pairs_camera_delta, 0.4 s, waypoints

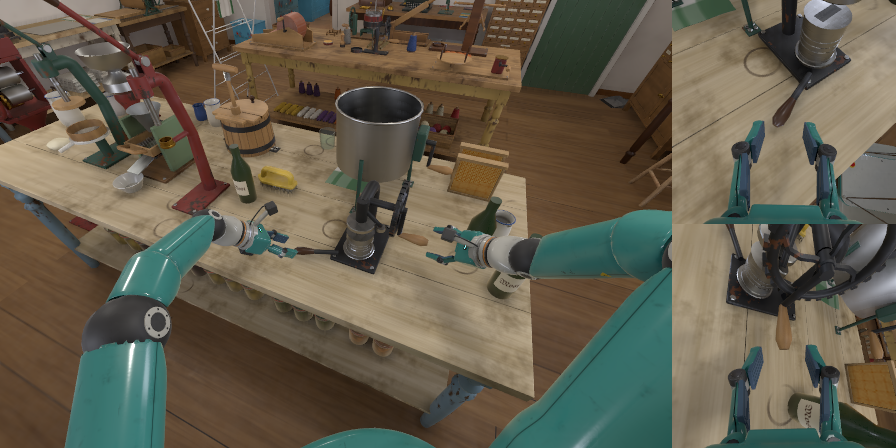R 251 48 720, -41 -6 91, 32 -94 9, 54. L -136 61 800, 61 25 75, 49 63 -61, 49. Camera 697, 0 -69 -72

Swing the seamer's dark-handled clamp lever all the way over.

R: position x=+0 y=+0 z=+0 | L: position x=+7 y=+2 z=+7
